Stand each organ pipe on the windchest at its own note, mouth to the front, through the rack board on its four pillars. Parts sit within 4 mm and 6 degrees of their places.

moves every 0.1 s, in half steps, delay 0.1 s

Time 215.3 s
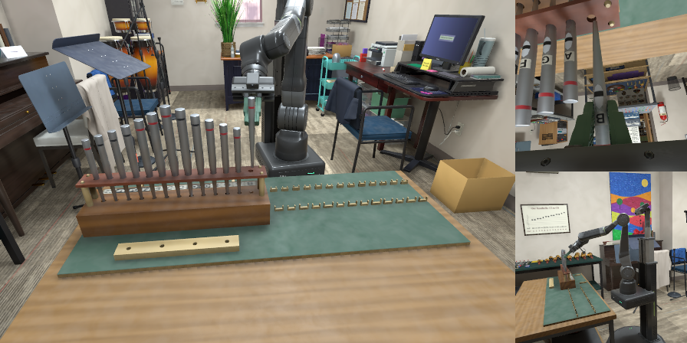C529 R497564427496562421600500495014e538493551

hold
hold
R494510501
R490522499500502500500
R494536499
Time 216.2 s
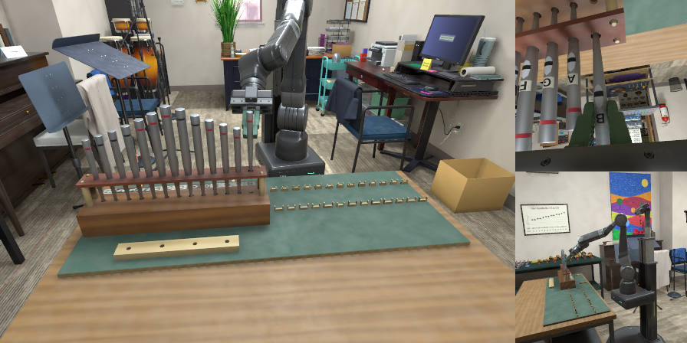C529 R496573427496562421600500494014e536493546

R500538502
R502530502
R502524502
R500518502
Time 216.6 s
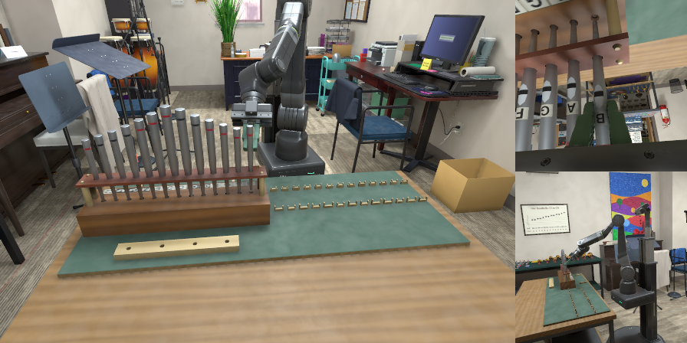C529 R496582427496562421600500494014e535494542

R500514502
R502508500
hold
hold
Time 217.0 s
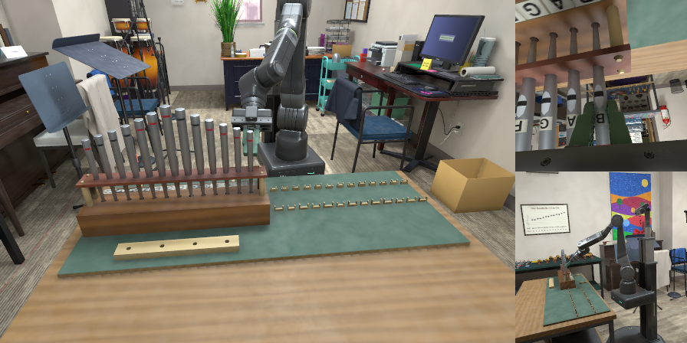C529 R496585427495561421600500494014e534494540

R500502502500500500510
R500502502500500500507
hold
R502502500
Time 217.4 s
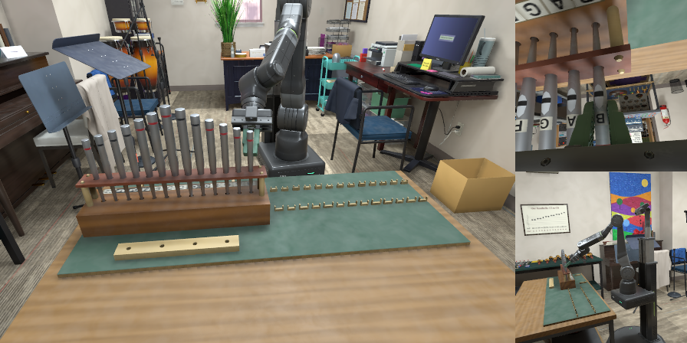C529 R496585427495561421600500494014e534494540

hold
hold
R501498510
R503496524
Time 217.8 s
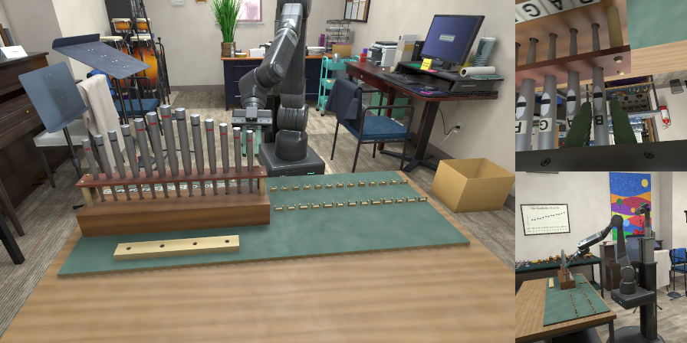C529 R496585427495562421600500494021e534494540

R503490540
R503486556
R502482566
R499474571
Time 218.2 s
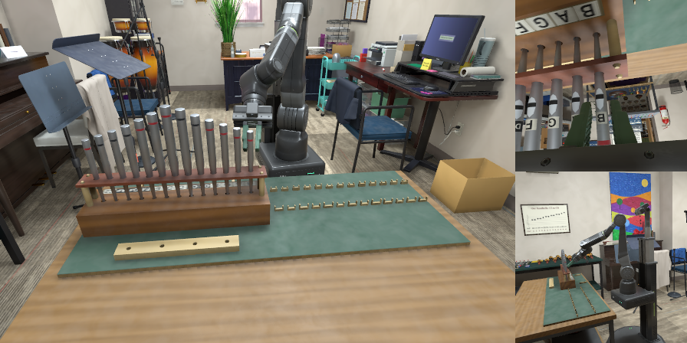C529 R497584434495561421600500494021e536493547

R498474563
R496478547
R497486527
R499494512
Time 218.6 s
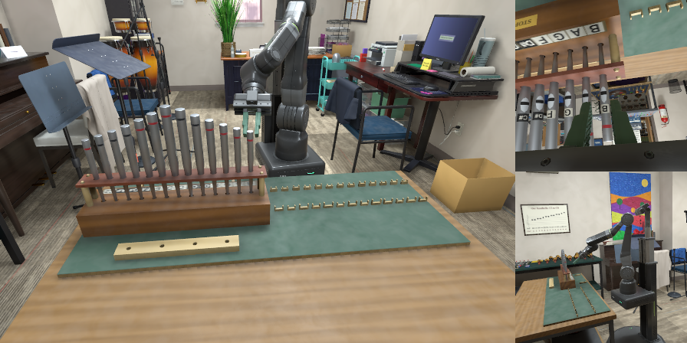C529 R496579447495561421600500494021e541493561

hold
hold
hold
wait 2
R500492500e500492498
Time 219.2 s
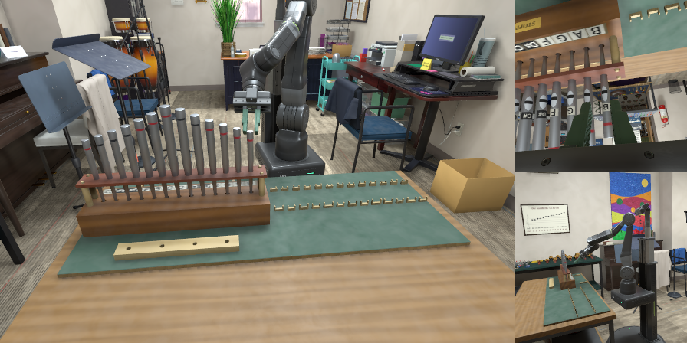C529 R496578449495562421600500494021e542493562

R500478500e500478498
R500464500e500464498
R502454500e500458502
R502446500e503458506
